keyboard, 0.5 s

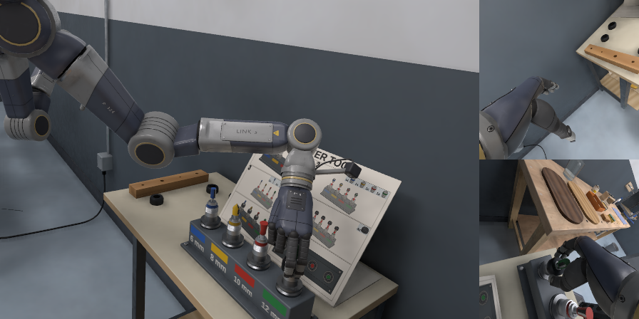R 144 398 572, 0 100 0, -15 0 -99, 40, tips 16 19 124, 24 73 126, 6 74 125, -10 41 56, -22 41 51. L -454 310 1252, 0 100 0, -89 0 -45, 96, tips 15 12 123, 21 -106 124, 4 -106 125, -13 -107 122, -28 -104 102. Base. Camera 529, 4 34 94, 99 -11 0

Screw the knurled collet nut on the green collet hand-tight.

R> a1 q56 z7 thumb 0 -2 0 index 0 4 0 middle 0 1 0 ring 0 -1 8 little 0 -2 6 L> a1
